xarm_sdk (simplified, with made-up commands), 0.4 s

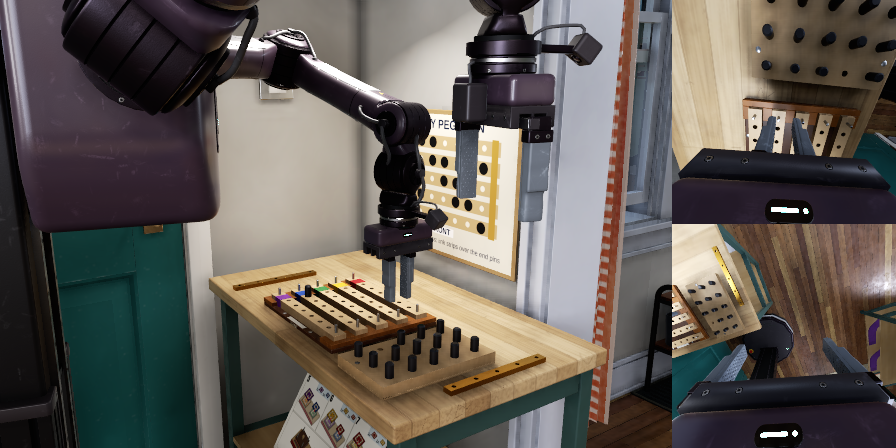R 399 -193 1131, 0 0 -100, 0 -100 0, 110. L 450 180 893, 0 0 -100, -97 -25 0, 23. Base. Camera 69 -727 1252, 28 93 -24, 96 -29 -1
right.set_servo_cartesian([399.4, -193.0, 1130.5, 180.0, 0.1, 0.0])
right.set_gripper_position(850)
left.set_servo_cartesian([449.9, 179.7, 893.0, 180.0, 0.2, -75.4])
left.set_gripper_position(175)
base.move(0.0, 0.0, 0.0)

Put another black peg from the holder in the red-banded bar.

right.set_servo_cartesian([399.7, -193.9, 1130.5, 180.0, 0.0, 0.0])
left.set_servo_cartesian([493.3, 120.2, 883.1, 180.1, 0.0, -75.4])
